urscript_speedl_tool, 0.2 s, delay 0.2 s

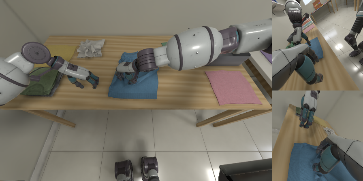R -69 528 385, -5 100 3, -82 -6 57, 42, tips 21 27 153, 29 89 155, 6 90 154. L -281 502 323, -1 100 0, -100 -1 -8, 50, tips 21 -23 153, 29 -93 154, 6 -94 155. Base. Head -6 60. Camera 1381, 0 86 50, 100 0 0

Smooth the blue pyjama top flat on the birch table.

speedl(in_tool([-0.004, 0.001, 0.028, 0.00, 0.00, 0.00]), a=5) # right
rq_move(164) # right
set_thumb([0.000, 0.000, 0.000]) # right
set_index([0.000, 0.000, 0.000]) # right
set_middle([0.000, 0.000, 0.000]) # right
speedl(in_tool([0.000, 0.000, 0.000, 0.00, 0.00, 0.00]), a=5) # left
rq_move(147) # left
set_thumb([0.000, 0.000, 0.000]) # left
set_index([0.000, 0.000, 0.000]) # left
set_middle([0.000, 0.000, 0.000]) # left
set_base([0.000, 0.000, 0.00])
set_head([0.00, 0.00])
